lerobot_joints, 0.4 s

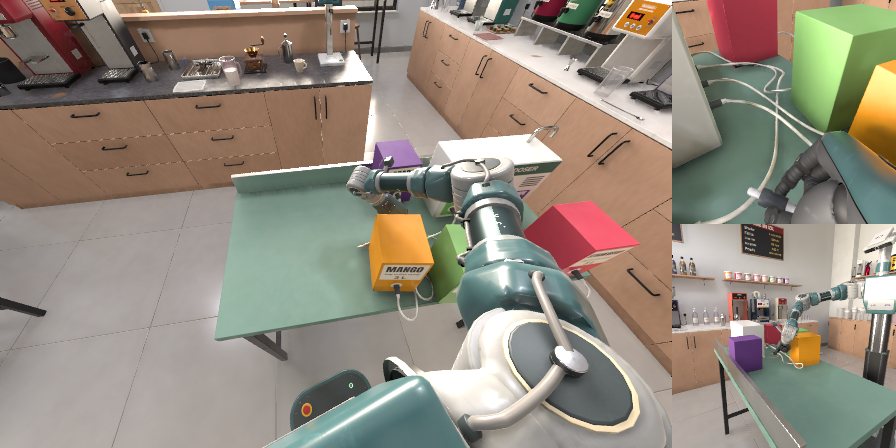R joints 73 47 -105 71 -116 99 22, 510 -446 76, 26 -49 -83, -93 -35 -8, 3, tips 17 34 124, 16 58 125, 7 45 62, -10 43 56, -22 42 51. Torso joints 839. Base. Camera 123 -35 692, 56 -24 -80, -40 -92 0
{"j1.pos": 72.7, "j2.pos": 47.3, "j3.pos": -104.9, "j4.pos": 70.9, "j5.pos": -115.9, "j6.pos": 98.7, "j7.pos": 22.4, "grip.pos": 3, "thumb_x.pos": 16.5, "thumb_y.pos": 33.6, "thumb_z.pos": 123.9, "index_x.pos": 15.9, "index_y.pos": 58.5, "index_z.pos": 124.6, "middle_x.pos": 6.8, "middle_y.pos": 45.3, "middle_z.pos": 62.0, "ring_x.pos": -10.0, "ring_y.pos": 43.3, "ring_z.pos": 55.8, "little_x.pos": -22.0, "little_y.pos": 42.0, "little_z.pos": 51.1, "t1.pos": 838.7, "forward.pos": 0.0, "left.pos": 0.0, "turn_left.pos": 0.0}

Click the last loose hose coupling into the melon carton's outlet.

{"j1.pos": 73.4, "j2.pos": 60.9, "j3.pos": -105.6, "j4.pos": 75.2, "j5.pos": -115.9, "j6.pos": 90.2, "j7.pos": 21.0, "grip.pos": 0, "thumb_x.pos": 15.7, "thumb_y.pos": 45.8, "thumb_z.pos": 119.9, "index_x.pos": 17.6, "index_y.pos": 47.5, "index_z.pos": 120.6, "middle_x.pos": 6.8, "middle_y.pos": 45.3, "middle_z.pos": 62.9, "ring_x.pos": -10.3, "ring_y.pos": 42.8, "ring_z.pos": 55.5, "little_x.pos": -21.5, "little_y.pos": 41.8, "little_z.pos": 51.2, "t1.pos": 837.9, "forward.pos": 0.0, "left.pos": 0.0, "turn_left.pos": 0.0}
